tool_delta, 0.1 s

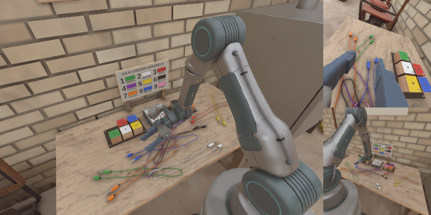R -109 624 494, -78 59 -20, -33 -11 94, 54. Base. Camera 760, -2 64 77, 100 3 0

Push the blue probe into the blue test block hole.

R500500501500501499500
